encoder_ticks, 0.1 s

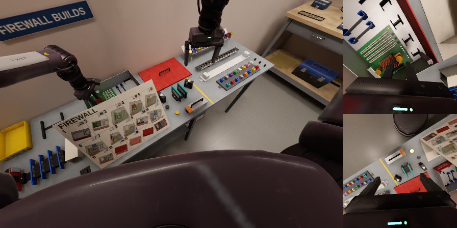R joints 135 28 -132 89 -74 39 142, 536 -203 339, 0 0 -100, 0 100 0, 110. L joints 102 36 -134 64 -59 24 -161, 593 354 106, 0 0 -100, -98 21 0, 31. Torso joints 812. Base. Camera 123 -10 665, 48 -8 -87, -17 -99 0
3585,2362,550,3058,1205,2493,3664,110,3204,2454,525,2774,1374,2321,217,31,812,0,0,2048

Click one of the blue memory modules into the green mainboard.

3585,2361,550,3058,1205,2493,3664,110,3239,2504,542,2812,1330,2304,294,18,812,0,0,2048
